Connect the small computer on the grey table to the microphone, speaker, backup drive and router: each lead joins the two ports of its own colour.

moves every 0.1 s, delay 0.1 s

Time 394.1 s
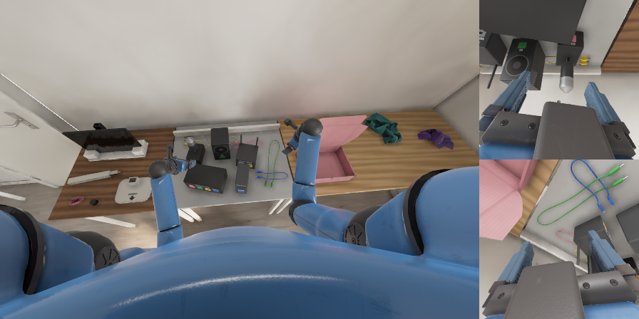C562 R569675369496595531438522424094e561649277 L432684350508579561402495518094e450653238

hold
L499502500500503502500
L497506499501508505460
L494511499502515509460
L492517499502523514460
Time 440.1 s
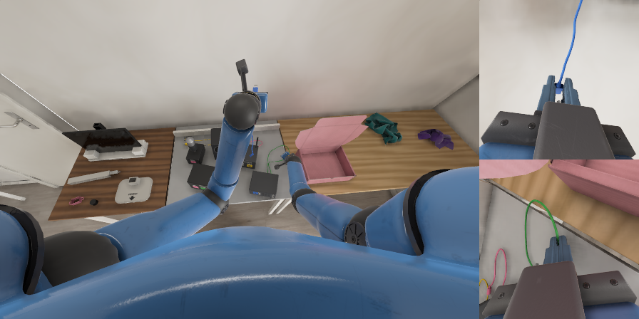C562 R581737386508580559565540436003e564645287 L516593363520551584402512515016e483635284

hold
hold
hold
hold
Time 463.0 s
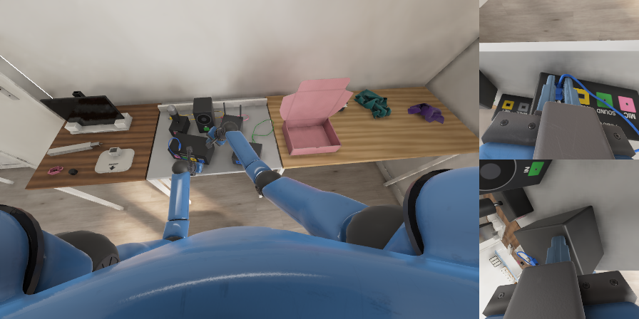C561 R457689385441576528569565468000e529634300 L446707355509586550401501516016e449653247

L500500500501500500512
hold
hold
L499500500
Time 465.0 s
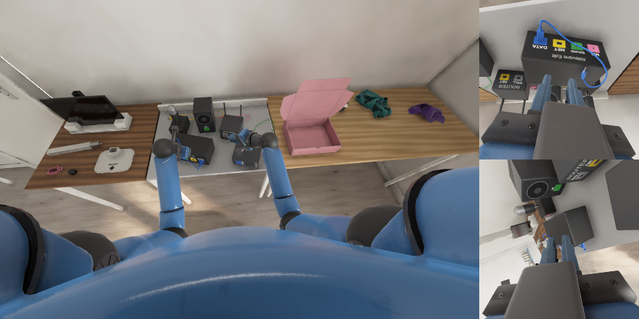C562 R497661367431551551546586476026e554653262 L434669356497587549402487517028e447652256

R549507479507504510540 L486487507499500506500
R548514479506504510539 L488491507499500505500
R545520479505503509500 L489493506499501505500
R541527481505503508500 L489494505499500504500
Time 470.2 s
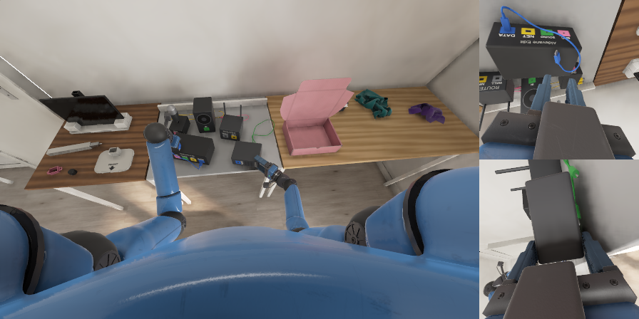C562 R526703361428511569512599496074e558653254 L422661361484588545405473518028e445649266

hold
R499495499500500498500
R497491500500500495500
R495487500499500492500
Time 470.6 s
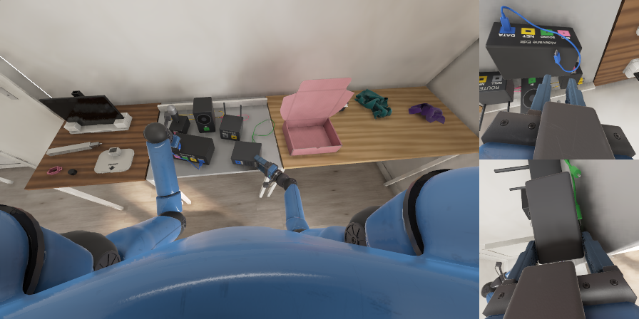C562 R526702361429515568516599495074e557653251 L422661361484588545405473518028e445649266

R493483500498500489500
R491482501498500487500
R490481501498499486500
R488479500498499486500
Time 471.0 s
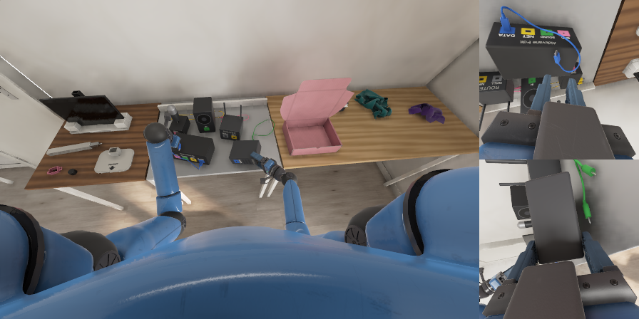C562 R523696362433532567535593491074e557653246 L422661361484588545405473518028e445649266

R487479500498498487500
R485481500498497488500
R483482500499497489500
R481483499500497489500
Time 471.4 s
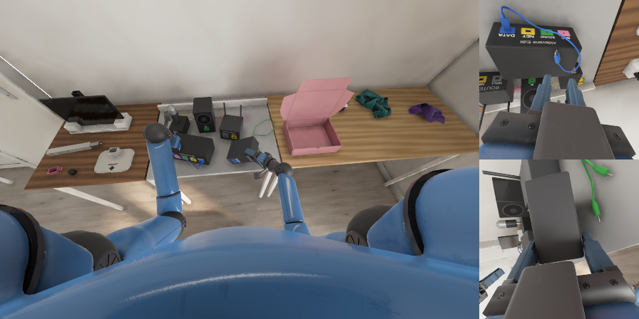C562 R517689362443552564557581485074e557653244 L422661361484588545405473518028e445649266

R480484499500496489500
R479484499499495489500
R478486499499495490500
R477488499500495490500
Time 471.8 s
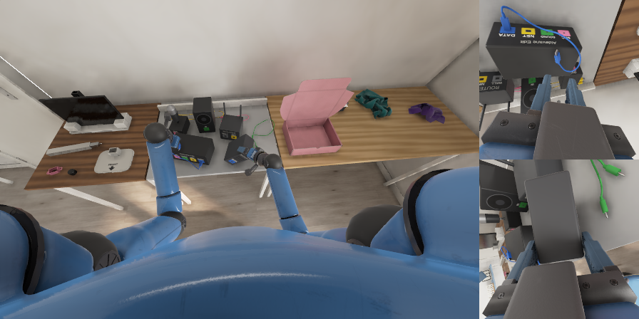C562 R509684362454566559574565485074e557653249 L422661361484588545405473518028e445649266

R476489498500495490500
R476490497500495490500
R476490497500495490500
R476491497499495490500
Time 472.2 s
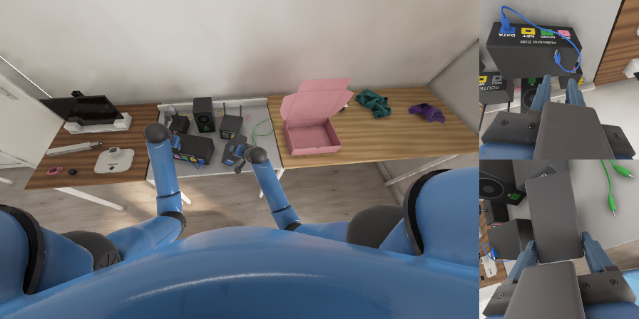C562 R499681362467576555587547487074e553653257 L422661361484588545405473518028e445649266

R476492497499496490500
R476494497500496490500
R476494497500495490500
R476495497499495490500
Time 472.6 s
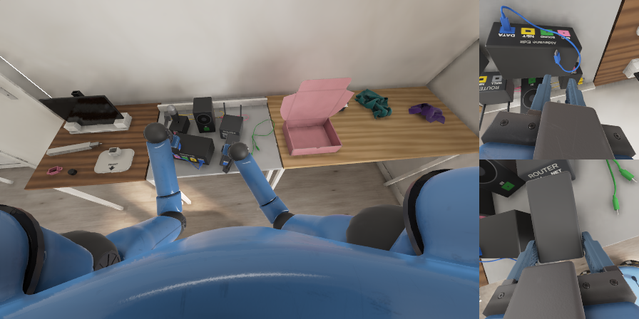C562 R490680361482583552596527489074e546651266 L422661361484588545405473518028e445649266

R476496497499496489500
R479498497499498487490
R481498498500498489490
R486497499500498492490
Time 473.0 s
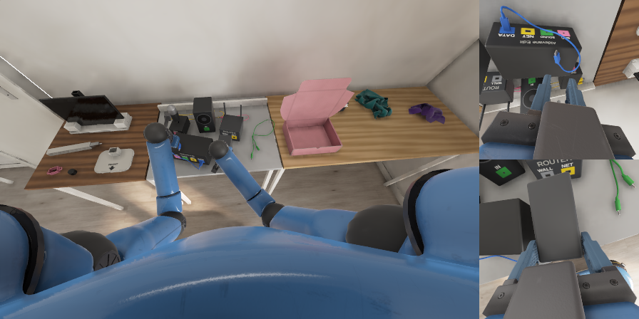C562 R479680360500587550600505492072e533647274 L423661361484588545405473518028e445649266

R490498499500499495500 L500499499
hold
hold
R499498499500498501500
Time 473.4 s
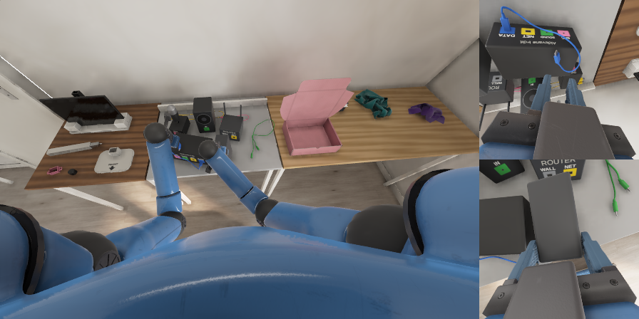C562 R477680361505586550600499492072e530645276 L422661361484588545405473518028e445649266

hold
hold
hold
R499499500500499503500
R499499500500499504500
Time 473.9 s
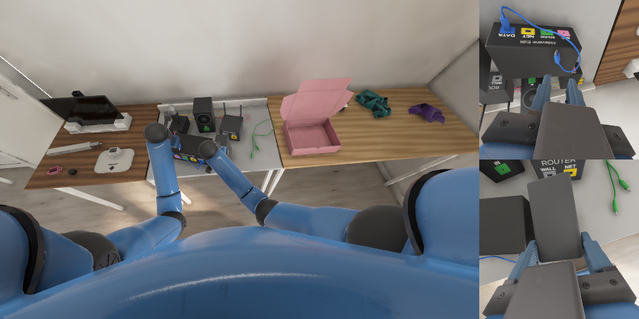C562 R477680360505586550600499492072e530645276 L422661361484588545405473518028e445649266

R498499500500498505500
R497498500500498506500
R497498500501498507500
R497498500501498507500
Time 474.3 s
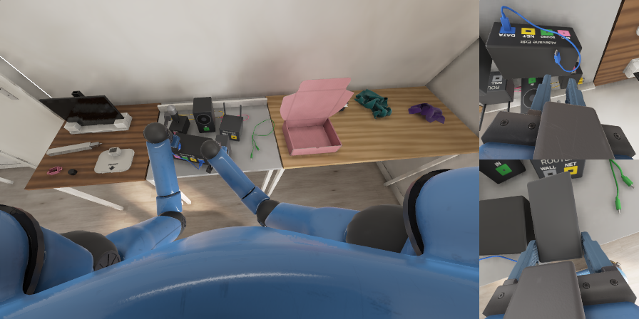C562 R477680360499587550599506492072e532646275 L422661361484588545405473518028e445649266

hold
R499496499501499502500
R499497499
hold
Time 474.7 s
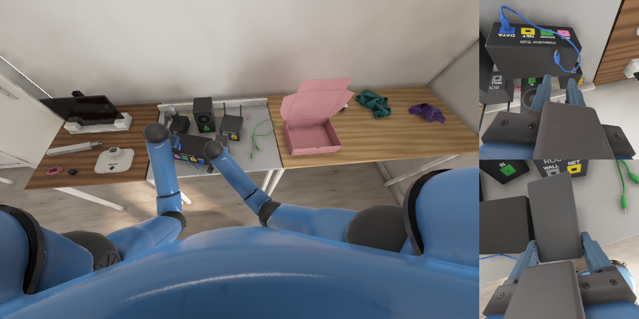C562 R477681360497586550599509492072e533646274 L422661361484588545405473518028e445649266

R499499499
R499500499
R499501500
hold
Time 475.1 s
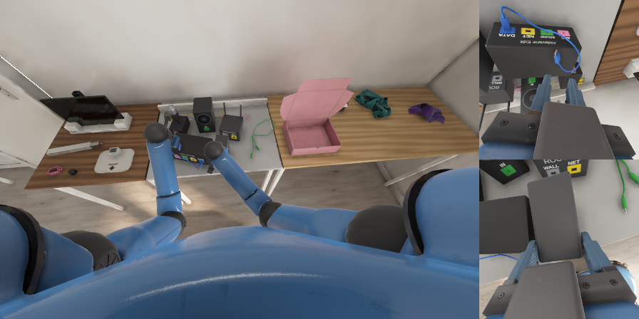C562 R477681361496586551599509492072e533647274 L422661362484588545405473518028e444649267

hold
R499504501500498501517
hold
hold
hold
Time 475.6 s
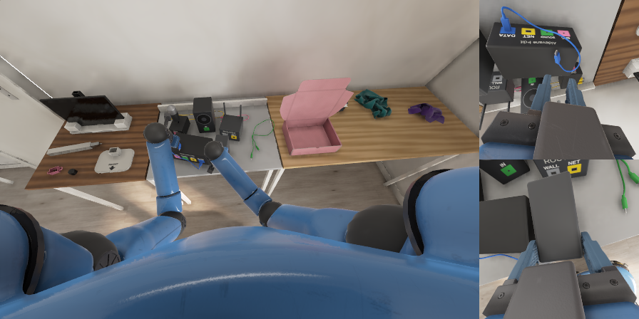C561 R476681361496586551599509492072e533647275 L422661362484588545405473518028e444649267

R500504501500499501500
hold
hold
R501500498
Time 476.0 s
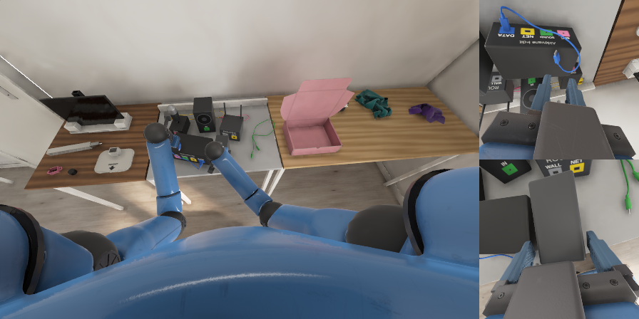C562 R476682361495586551599510493089e534647274 L422661361484588545405473518028e445649266

hold
hold
hold
hold
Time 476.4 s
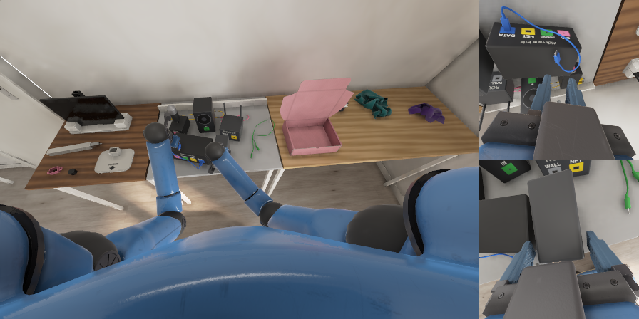C562 R476682361494586551599510493089e534647274 L422661362484588545405473518028e445649267

hold
R500501500
hold
hold
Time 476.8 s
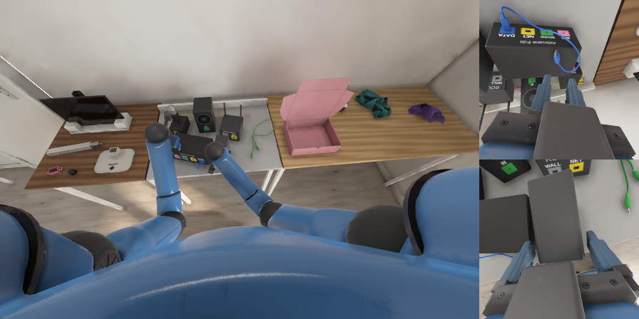C562 R476682361495586551599510493089e534647274 L422661362484588545405473518028e445649267

hold
R501495497
R501489493
R501482489500499499500 L500500500500501501500
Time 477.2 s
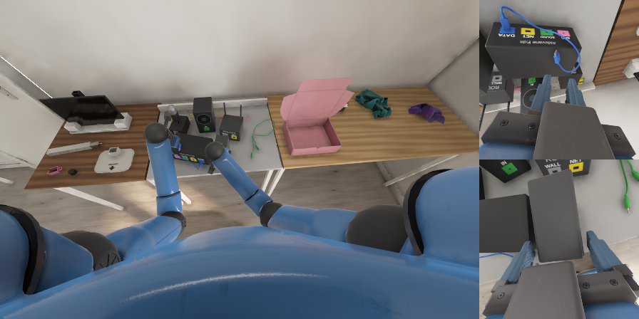C562 R477681360494586551599510493089e534647274 L422661361484588545405473518028e445649266

R502478487500497498500 L500500500500503502500
R501482490500491495500 L501501500498510506500
R501489494501485491500 L501503501495517510500
R501494498501479487500 L500505503494523513500
